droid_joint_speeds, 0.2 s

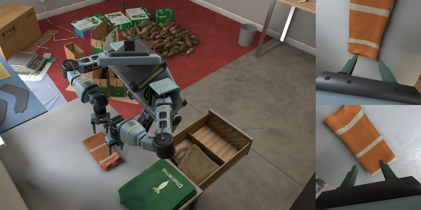R joints 122 3 -101 108 84 -75 38, 375 76 282, 13 8 -99, 92 -37 10, 62. L joints 120 64 -103 139 77 -81 -12, 366 251 277, 13 1 -99, -99 -3 -13, 62. Torso joints 415. Base. Camera 741 1213 1558, -42 -61 -68, -83 55 2

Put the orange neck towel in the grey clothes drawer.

[0.01, 0.00, -0.14, 0.11, -0.10, 0.03, -0.39, 0.44, -0.12, -0.17, -0.05, 0.07, -0.26, 0.03, 0.29, 0.44, -0.001, 0.000, 0.000, 0.00]
